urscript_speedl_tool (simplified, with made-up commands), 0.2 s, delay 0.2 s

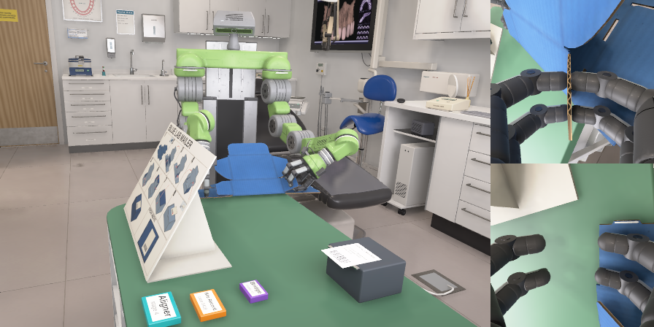R -130 451 1193, 5 87 -49, -8 49 87, 44, tips 18 -30 131, 18 30 131, -18 29 130, -18 -30 131. L 160 437 1302, -79 61 -8, 47 69 55, 0, tips 19 4 127, 18 -11 127, -18 -9 130, -18 6 130. Base. Camera 1216, 1 27 96, 100 -3 0

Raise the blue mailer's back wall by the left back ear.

right: speedl(in_tool([-0.002, 0.000, 0.001, 0.00, 0.00, 0.00]), a=5)
right: rq_move(158)
right: set_thumb([0.000, 0.000, 0.000])
right: set_index([0.000, 0.000, 0.000])
right: set_middle([0.000, 0.000, 0.000])
right: set_ring([0.000, 0.000, 0.000])
left: speedl(in_tool([0.000, 0.000, 0.000, 0.00, 0.00, 0.00]), a=5)
left: rq_move(255)
left: set_thumb([0.000, 0.001, 0.006])
left: set_index([0.000, 0.001, -0.006])
left: set_middle([0.000, 0.000, 0.000])
left: set_ring([0.000, -0.003, -0.006])
set_base([0.000, 0.000, 0.00])
